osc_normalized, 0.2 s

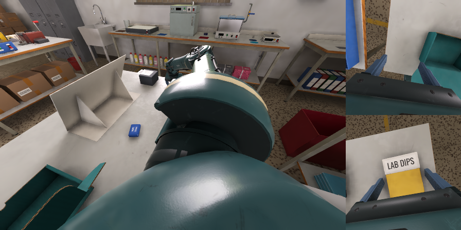R 298 -821 821, 1 -41 -91, -100 -6 1, 109. L 427 289 1019, 0 0 -100, 0 -100 0, 85. Base. Head -71 45. Camera 56 -77 1287, 24 -67 -71, -94 -33 0

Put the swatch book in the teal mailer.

[0.000, 0.000, 0.000, 0.000, 0.000, 0.000, -0.51, 0.000, 0.000, 0.000, 0.000, 0.000, 0.000, -0.54, 0.000, 0.000, 0.000, 0.000, 0.000]
